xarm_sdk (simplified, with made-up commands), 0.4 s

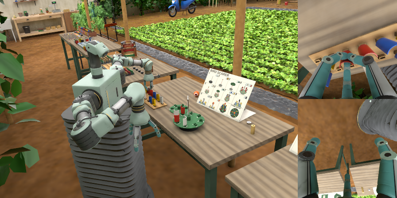R 368 -289 278, 1 0 -100, -1 100 0, 142, tips 0 -82 147, 71 41 147, -71 41 147. L 75 755 70, -1 0 -100, 80 -60 0, 0, tips 0 7 145, 6 -2 145, -7 -5 146. Base. Camera 744 -1220 942, -30 86 -42, 95 29 -9
right.set_servo_cartesian([367.8, -289.1, 278.0, -179.9, 0.5, -179.5])
right.set_gripper_position(850)
right.move_thumb(0.0, -81.8, 146.7)
right.move_index(70.7, 40.8, 146.7)
right.move_middle(-70.7, 40.8, 146.7)
left.set_servo_cartesian([74.5, 755.2, 69.6, -179.8, 0.5, 53.1])
left.set_gripper_position(0)
left.move_thumb(0.0, 6.7, 145.4)
left.move_index(6.4, -2.3, 145.3)
left.move_middle(-6.9, -5.0, 146.3)
base.move(0.0, 0.0, 0.0)

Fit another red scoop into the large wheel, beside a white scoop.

right.set_servo_cartesian([367.7, -289.3, 278.0, -179.9, 0.4, -179.5])
left.set_servo_cartesian([74.5, 755.0, 75.1, -179.8, 0.5, 53.1])
left.set_gripper_position(77)
left.move_thumb(0.0, -7.8, 135.9)
left.move_index(-15.2, 7.3, 129.7)
left.move_middle(15.8, 9.7, 127.7)
